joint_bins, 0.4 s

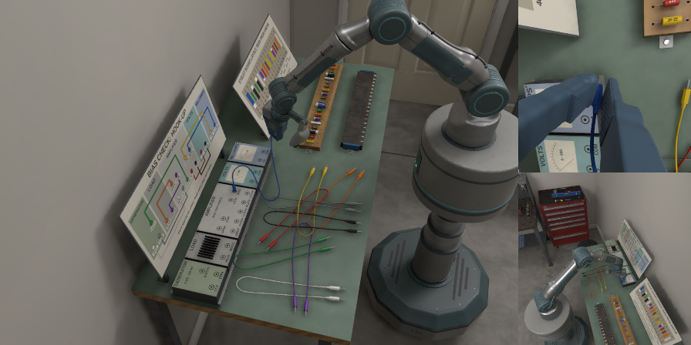R joints -19 45 90 -23 43 -36, 647 146 121, 16 -23 -96, -93 28 -22, 10. Torso joints 267. Base. Camera 214 1369 1328, 27 -63 -73, -94 -34 -5

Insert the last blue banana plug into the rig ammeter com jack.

140 121 135 175 105 124 0 128 128 128 128
